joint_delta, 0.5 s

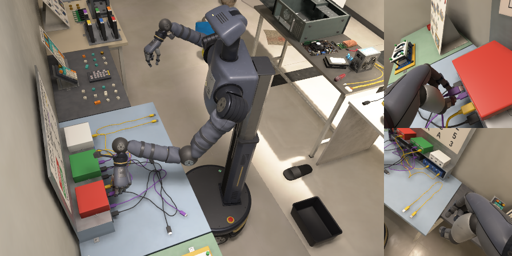R joints -23 53 41 121 87 -84 -13, 366 -397 289, -7 18 -98, 90 43 1, 12, tips 15 27 125, 15 66 126, 6 43 74, -10 40 66, -21 39 59. L joints 26 1 -4 82 -39 -103 102, 575 331 129, 27 9 -96, 25 -97 -2, 4, tips 17 -33 124, 17 -59 125, 7 -45 63, -10 -43 56, -22 -42 51. Torso joints 819. Base. Camera 391 1131 1423, -12 -66 -74, -99 12 5

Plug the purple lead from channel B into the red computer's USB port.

R500500500500500500500499t500500500i499500500m500501500r500500500l500500500 L511500502483501506502496t501485495i502514494m500500501r500500500l500500500 B500500500
